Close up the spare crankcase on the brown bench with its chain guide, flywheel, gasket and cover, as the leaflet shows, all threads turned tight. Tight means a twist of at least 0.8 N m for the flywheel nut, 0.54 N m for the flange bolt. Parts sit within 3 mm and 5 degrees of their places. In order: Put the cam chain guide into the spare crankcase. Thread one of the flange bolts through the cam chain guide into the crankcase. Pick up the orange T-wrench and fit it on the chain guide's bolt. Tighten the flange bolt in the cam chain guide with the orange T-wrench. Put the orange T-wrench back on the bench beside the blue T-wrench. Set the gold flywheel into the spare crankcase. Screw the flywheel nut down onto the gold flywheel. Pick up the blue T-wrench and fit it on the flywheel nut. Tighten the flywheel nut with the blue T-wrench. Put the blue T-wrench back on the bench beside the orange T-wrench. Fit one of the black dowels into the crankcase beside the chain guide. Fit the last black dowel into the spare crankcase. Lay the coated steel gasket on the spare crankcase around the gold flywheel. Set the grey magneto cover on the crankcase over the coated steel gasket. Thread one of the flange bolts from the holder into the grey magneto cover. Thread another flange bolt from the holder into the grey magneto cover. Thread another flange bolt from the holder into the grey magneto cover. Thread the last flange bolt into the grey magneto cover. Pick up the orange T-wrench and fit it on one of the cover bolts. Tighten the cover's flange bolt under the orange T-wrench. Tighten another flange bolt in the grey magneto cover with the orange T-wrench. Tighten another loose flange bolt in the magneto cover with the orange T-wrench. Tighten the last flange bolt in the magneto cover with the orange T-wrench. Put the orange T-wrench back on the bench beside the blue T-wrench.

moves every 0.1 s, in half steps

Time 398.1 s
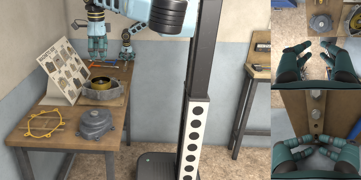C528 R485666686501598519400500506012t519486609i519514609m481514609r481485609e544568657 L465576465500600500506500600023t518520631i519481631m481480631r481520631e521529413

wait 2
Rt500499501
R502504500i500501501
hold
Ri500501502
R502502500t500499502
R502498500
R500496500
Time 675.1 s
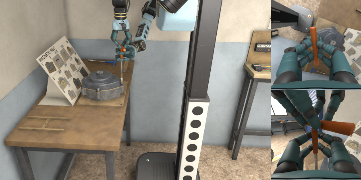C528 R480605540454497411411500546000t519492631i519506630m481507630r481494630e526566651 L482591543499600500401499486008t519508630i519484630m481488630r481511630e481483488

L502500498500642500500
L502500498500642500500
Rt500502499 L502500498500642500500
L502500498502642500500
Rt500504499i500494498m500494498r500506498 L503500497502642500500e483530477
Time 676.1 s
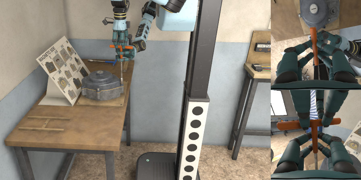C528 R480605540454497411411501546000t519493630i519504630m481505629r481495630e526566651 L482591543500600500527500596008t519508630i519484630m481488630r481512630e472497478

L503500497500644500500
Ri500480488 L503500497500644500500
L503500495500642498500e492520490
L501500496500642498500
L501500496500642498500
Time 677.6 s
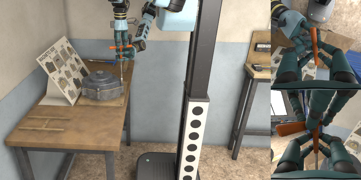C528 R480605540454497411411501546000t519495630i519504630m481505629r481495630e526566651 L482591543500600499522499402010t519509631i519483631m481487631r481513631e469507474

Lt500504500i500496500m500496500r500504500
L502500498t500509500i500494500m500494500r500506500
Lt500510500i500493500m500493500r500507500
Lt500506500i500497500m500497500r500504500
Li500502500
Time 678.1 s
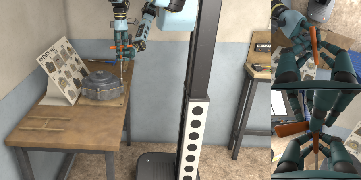C528 R480605540454497411411500546000t519494630i519504630m481505629r481495630e526566651 L482591543500600499522499403026t519519631i519477631m481480631r481520631e469507474

hold
L502496498
L502486498e504488499
L502466498
Rt500511494i500482489m500482490r500518489 L502458500500482500500
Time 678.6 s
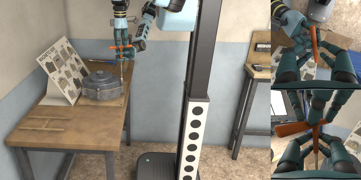C528 R480605540454497411411500546000t519494630i519504630m481505629r481495630e526566651 L482589543500600499522499403023t519519631i519480631m481481631r481520631e469505474

Rt500504498i500491495m500492496r500509496 L504466499500440500500
Rt500499500i500499499m500499500r500502499 L503484497500400500500
Rm500500499r500501499 L502494498500376500500e507480505
Rm500499499 L502498498500370500500
L502498498500368500500
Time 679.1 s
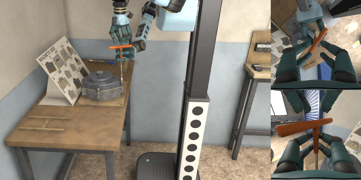C528 R480605540454497411411500546000t519492630i519505630m481507630r481494630e526566651 L482585543501600499583499444023t519519631i519480631m481481631r481520631e471501473

L504500499500366500500e508480507
L503500497500366500500
L502500498500366500500
Rr500503499 L502498498500366500500e512472508
L502498500500366502500
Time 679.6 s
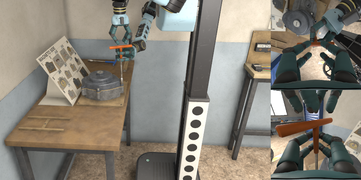C528 R480605540454497411411500546000t519492630i519505630m481507630r481494630e526566651 L482585543501600500592499538023t519519631i519480631m481481631r481520631e472497475

Rm500497499 L503498497500366502500
L503500497500366502500
Rt500502499 L503500497500366500500e515470513
Rt500504498i500494497m500494498r500506497 L502500498500366500500
Rt500510496i500485493m500486494r500515493 L502498498500368500500
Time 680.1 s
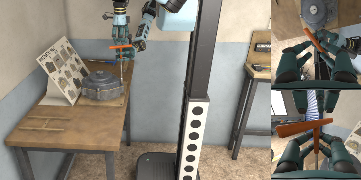C528 R480605540454497411411500546000t519493630i519505630m481507630r481494630e526566651 L482585543500600501519499598023t519519631i519480631m481481631r481520631e476490477

Rt500514493i500478487m500479488r500522487 L502498500500388500500
Rt500514493m500479488 L502498500500428500500
Rr500521488 L502500498500466500500
Rm500479488
Ri500479487
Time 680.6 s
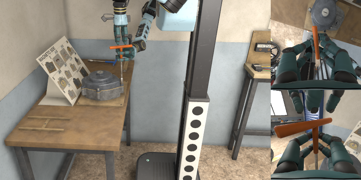C528 R480605540454497411411500546000t519494630i519504630m481506630r481495630e526566651 L482585543500600501478499598023t519519631i519480631m481481631r481520631e478487479

hold
L502500500500498500500
L502508500500488500500e505496511
Rt500511495i500482490m500482491r500518490 L500518502500476500500e504496520
Rt500505498i500492496m500492496r500508496 L500526502500476502500e500500520
Rt500499500i500499499m500499499r500501499 L502526502e496506517
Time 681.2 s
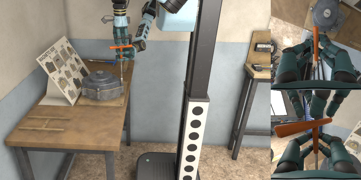C528 R480605540454497411411500546000t519493630i519504630m481506630r481495630e526566651 L481587543500600501468499595023t519519631i519480631m481481631r481520631e478486482

Ri500499499m500499499r500501499 L502524498e495508513
Rm500499499 L502518498t500496500i500504500m500503500r500496500
Rr500502499 L502512498m500504500r500495500
Lt500496500i500504500
Lt500496500i500504500m500504500r500495500
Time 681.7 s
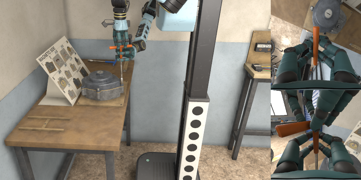C528 R480605540454497411411500546000t519492630i519505630m481508630r481494630e526566651 L481591543500600501466499594016t519516631i519483631m481484631r481516631e477488484

Lt500496500i500504500m500504500r500495500
Lt500496500i500504500r500495500
Rm500497499 Lt499500500i500501500m500500501r500499500
Rt500502500 Lt500495498i500509497m500509497r500491496
Ri500497499r500503499 Lt500489495i500517492m500518492r500483492
Lt500485493i500523488m500524488r500477488
L503500497500504500500
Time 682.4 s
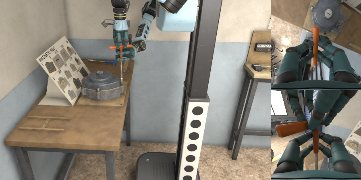C528 R480605540454497411411500546000t519492631i519506630m481507630r481494630e526566651 L481591543500600501466499594008t518512630i519487630m481487631r481512631e477488484

L503498497500542500500m500522489
L503498497500590500500
Rt500502499 L503500495500626500500
L501500496500642500500e481532478
L501500496500646500500
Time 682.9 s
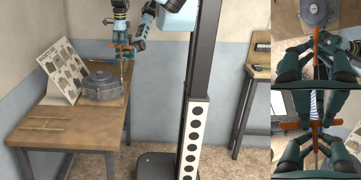C528 R480605540454497411411500546000t519492630i519506630m481507630r481494630e526566651 L482591543500600500537499593008t518511630i519488630m481487630r481511631e474492481

L503498497500648500500
Rm500497499 L503500497500646500500
L503500497500648500500e489526486
L503498495500646500500
L503498495500648500500
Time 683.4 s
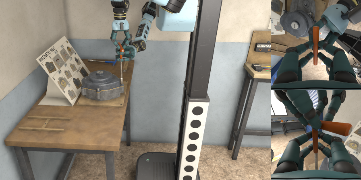C528 R480605540454497411411500546000t519492630i519506630m481507630r481494630e526566651 L482591543501600500599500511008t518511630i519488630m481487630r481511631e472498477

Rt500507497i500489495m500489496r500511495 L503500497500648500500e492520492
Rt500512494i500481489m500481490r500519490 L502500498500648500500
Rt500514493i500478487m500478488r500522488 L502500498500646500500
Rt500514493 L502500498498646500500
L502498498498648500500e495514497
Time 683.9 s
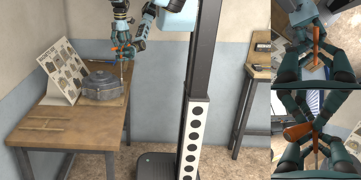C528 R480605540454497411411501546000t519494629i519503630m481506630r481495630e526566651 L482591543500600499557499418008t518511630i519488630m481487630r481511631e470503475

L502498498498642500500
L502500498500604500500
L502500498500558500500t500490495i500517492m500518491r500482491
L503498497t500496498i500507497m500507497r500493497
Lt500501500i500499500m500499500r500501500
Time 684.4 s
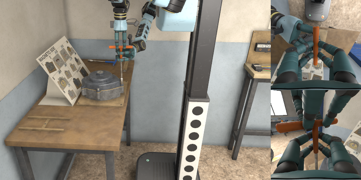C528 R480605540454497411411501546000t519494630i519504630m481506630r481495630e526566651 L482591543500600499503499400009t518512630i519487630m481487631r481512631e469505475

Lt500503500i500497500m500497500r500503500
Lt500505500i500496500m500496500r500505500
Lt500515501i500485500m500485500r500516500
Li500485500r500514500
Li500490500m500490500
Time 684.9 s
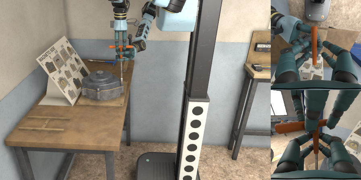C528 R480605540454497411411500546000t519494630i519504630m481506630r481495630e526566651 L482591543500600499503499400037t518526631i519473631m481473631r481526631e469504475

hold
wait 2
L502498500
L502494500
Rt500511494i500482489m500482490r500518489 L502476498
Rt500504498i500491496m500492496r500509496 L502460498500494500500
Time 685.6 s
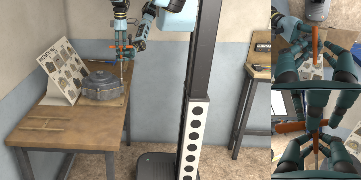C528 R480605540454497411411500546000t519494630i519504630m481506630r481495630e526566651 L482590543500600499503499400041t518528631i519471631m481471631r481528631e470504475

Rt500499500i500499499m500499499r500501499 L502460498500458500500
Rm500499499 L503476497500412500500e508476500
Rr500501499 L504490499500378500500e510472506
Rm500498499 L502496500500364500500
L502498500500360500500
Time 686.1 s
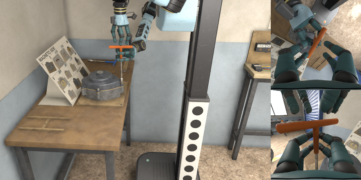C528 R480605540454497411411500546000t519492630i519505630m481507630r481494630e526566651 L482585543500600499551499414041t518528631i519471631m481471631r481528631e471499474

L502498498500358500500
L502500498500356500500e510476508
L502500498500358500500
Rr500503499 L503500497500358500500e515468511
L503498497500358502500
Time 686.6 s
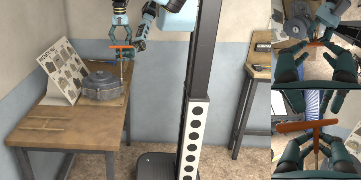C528 R480605540454497411411500546000t519492630i519505630m481507630r481494630e526566651 L482585543501600500599499511041t518528631i519471631m481471631r481528631e474494476

Ri500497499m500497499 L503498497500358502500
L502498498500358500500e520466516
Rt500502500 L502500498500358500500
L502500498500356500500
L502500498500358500500
